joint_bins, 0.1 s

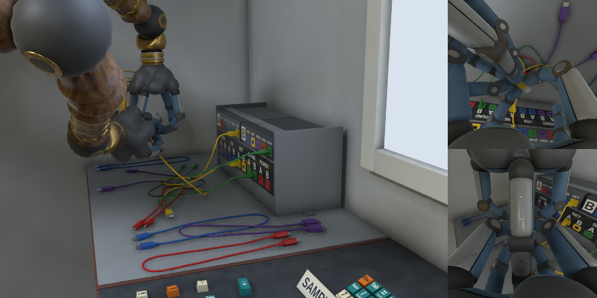R joints 39 80 -128 121 -49 -38 -105, 614 120 977, 55 82 -17, 52 -49 -70, 10, tips 0 -14 180, 13 1 180, 0 16 179, -15 0 180. L joints -59 104 111 110 -97 -65 -80, 631 147 968, 0 0 -100, -83 55 0, 10, tips 0 15 163, 115 0 177, -1 -15 163, -116 0 177. Torso joints 346. Base. Camera 460 -1056 1209, 27 93 -23, 96 -29 -3

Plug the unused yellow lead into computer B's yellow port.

128 128 128 128 129 128 128 0 128 125 128 128 128 128 128 128 128 125 128 128 128 128 128 128 128 128 128 15 128 128 128 128 128 128 128 127 128 128 128 128 128 128 128 128
